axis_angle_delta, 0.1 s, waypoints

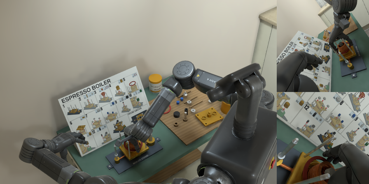R 492 -52 78, -1 -10 -100, 88 -47 3, 84, tips 14 1 124, 21 104 125, 4 96 126, -12 100 121, -18 34 63. L 597 195 208, -4 -28 -96, 10 95 -28, 96, tips 15 12 123, 21 -106 124, 4 -106 125, -13 -107 122, -28 -104 102. Base. Camera -147 727 1281, 45 -60 -66, -83 -56 -6

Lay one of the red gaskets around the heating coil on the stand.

right position: 0.0 0.0 -1.0; rotation: 0.09 -0.98 0.17 0.2; gripper: 6.9; thumb: -0.1 1.0 0.1; index: 0.0 0.3 -0.1; middle: 0.0 -0.8 0.0; ring: 0.0 -0.1 0.0; little: 0.0 0.0 0.0
left position: -0.1 0.0 0.0; rotation: 0.00 -0.02 1.00 0.5
base: 0.0 0.0 0.0
